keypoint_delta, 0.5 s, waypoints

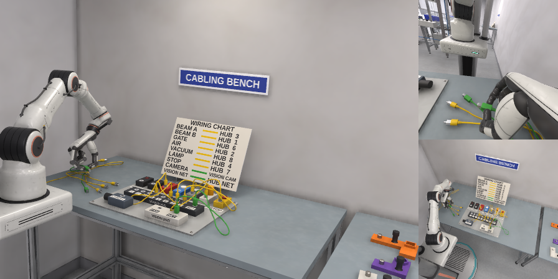R -542 601 1830, 26 92 -28, -76 2 -66, 2, tips 25 49 154, 26 81 157, 9 64 89, -14 61 80, -31 59 73. Base. Camera 671, 1 22 97, 100 -6 0

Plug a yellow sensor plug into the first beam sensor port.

R578498544535489538557489533t501505498i501495498m500500500r500500500l500500500
